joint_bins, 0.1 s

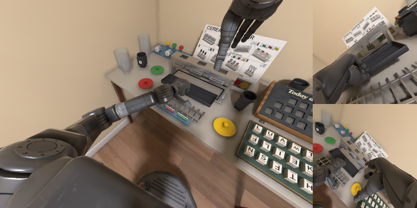R joints 124 16 -79 99 -96 100 -98, 437 13 383, 0 0 -100, 100 0 0, 96, tips 15 -12 123, 21 106 124, 4 106 125, -13 107 122, -28 104 102. L joints 41 32 -48 109 9 -58 45, 572 100 66, 42 -12 -90, -87 23 -44, 0, tips 15 -40 124, 24 -54 126, 7 -55 125, -10 -42 56, -22 -41 51. Torso joints 244. Base. Head 26 48. Camera 105 35 545, 54 29 -79, 43 -90 -4

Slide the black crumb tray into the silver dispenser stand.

128 128 128 128 128 128 128 255 128 128 128 128 128 128 128 128 128 128 128 128 128 128 128 121 128 130 131 114 133 134 0 128 128 128 128 128 128 128 128 128 128 128 128 128 128 128 128 128 128 128 128 128
